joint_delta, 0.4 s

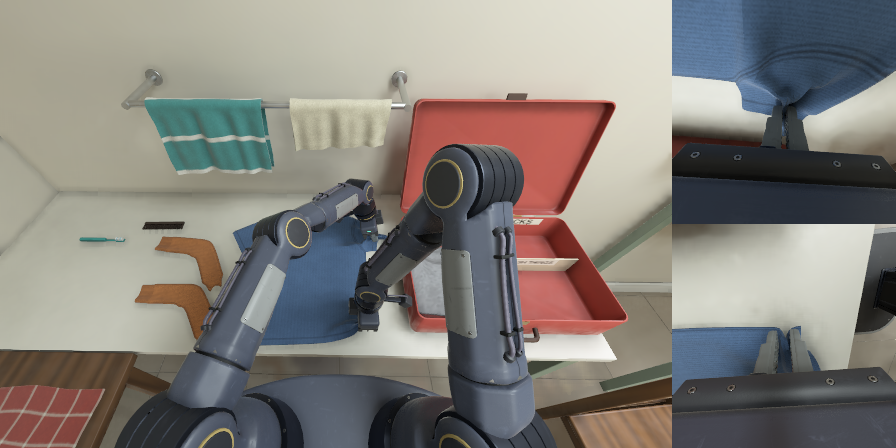R joints -22 55 -5 123 -58 17 -13, 339 -77 15, 0 1 -100, -100 0 0, 13. L joints -17 93 19 29 -24 61 -62, 627 -132 17, 0 -31 -95, 100 0 0, 4. Torso joints 547. Base. Head 0 50. Camera 50 -1 776, 64 0 -77, 0 -100 0

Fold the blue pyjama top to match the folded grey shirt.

R502501503498502502498493 L501504499497499500499496 B500500500 E499500
